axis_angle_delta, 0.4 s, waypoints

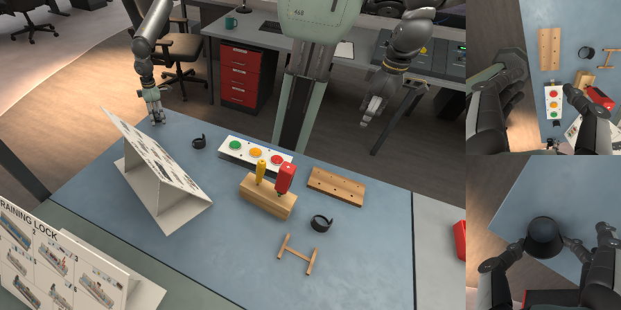R 453 -578 40, 0 1 -100, 70 72 1, 52, tips 0 -36 144, 23 87 140, 0 34 146, -23 89 140. L 444 274 320, 1 0 -100, 99 -15 1, 65, tips 0 42 145, 23 -40 147, 0 -40 147, -23 -41 147. Base. Camera 1148 154 759, -62 -28 -73, -44 90 2

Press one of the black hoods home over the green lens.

right position: 0.3 3.1 3.7; rotation: -0.15 -0.06 0.99 2.9; gripper: 3.8; thumb: 0.0 4.1 -1.6; index: 0.0 -0.9 0.4; middle: 0.0 -5.6 -3.0; ring: 0.0 -0.4 0.3
left position: 0.0 0.0 0.0; gripper: 6.5; thumb: 0.0 -0.1 0.0; index: 0.0 0.0 0.0; middle: 0.0 0.0 0.0; ring: 0.0 0.0 0.0
base: 0.0 0.0 0.0
